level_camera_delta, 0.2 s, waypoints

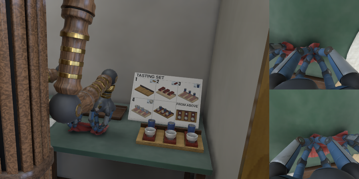R -152 578 1212, -17 99 3, -57 -12 81, 0, tips 0 -9 178, 13 4 179, -4 10 178, -13 0 181. L -290 577 1238, 17 98 -3, -80 12 -58, 6, tips 0 10 178, 11 -3 178, -1 -16 176, -14 -1 178. Base. Camera 617, 2 28 96, 100 -6 0

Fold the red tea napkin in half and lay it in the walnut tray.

R500500500500500500500t500527481i462496469m505463471r543500467 L500500500500500500494t500495493i487503488m501512491r514501488 B500500500
